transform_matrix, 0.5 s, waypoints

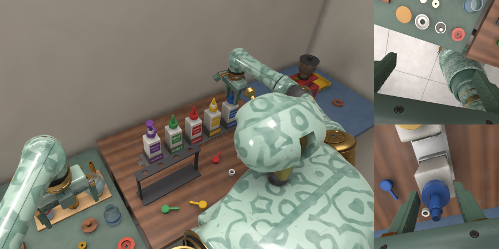R 593 -435 160, 0 0 -100, 99 -13 0, 50. L 388 339 328, 0 0 -100, -1 -100 0, 110. Base. Camera -65 345 993, 55 -44 -71, -61 -79 2
right matrix: 0.131 0.991 0.003 0.593 0.991 -0.131 0.002 -0.435 0.002 0.003 -1.000 0.160; gripper: 0.050
left matrix: 1.000 -0.008 -0.004 0.388 -0.008 -1.000 -0.004 0.339 -0.004 0.004 -1.000 0.328; gripper: 0.110
base: 0.000 0.000 0.000

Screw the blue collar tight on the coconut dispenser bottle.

right matrix: -0.375 0.927 0.003 0.593 0.927 0.375 0.002 -0.435 0.001 0.003 -1.000 0.160
left matrix: 1.000 -0.008 -0.003 0.388 -0.008 -1.000 -0.003 0.339 -0.003 0.003 -1.000 0.329
